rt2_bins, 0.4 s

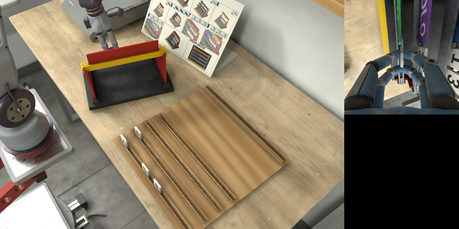R 686 104 136, 11 -14 -98, -36 -93 9, 1, tips 19 -7 146, 18 9 146, -18 5 146, -18 -6 145. Base. Camera 332 -745 900, 36 47 -80, 79 -61 0

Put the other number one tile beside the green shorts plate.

0 129 128 124 127 129 130 255 128 128 128 128 128 128 128 128 128 128 128 128 128 128 128
